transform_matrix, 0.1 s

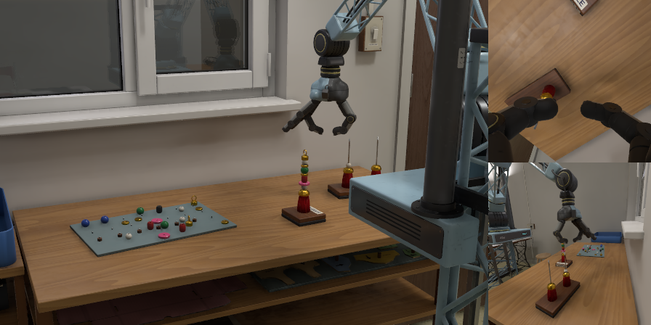R 746 -68 212, 0 0 -100, 68 74 1, 27, tips 0 -27 158, 30 125 156, 0 24 160, -30 123 159. Base. Camera -875 940 629, 88 -39 -26, -41 -91 0
matrix: -0.736 0.677 0.004 0.746 0.677 0.736 0.004 -0.068 0.000 0.006 -1.000 0.212; gripper: 0.027; thumb: 0.000 -0.027 0.158; index: 0.030 0.125 0.156; middle: 0.000 0.024 0.160; ring: -0.030 0.123 0.159
base: 0.000 0.000 0.000

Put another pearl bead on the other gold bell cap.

matrix: -0.771 0.637 0.003 0.738 0.637 0.771 0.004 -0.014 0.000 0.005 -1.000 0.202; index: 0.030 0.124 0.157; ring: -0.030 0.125 0.156
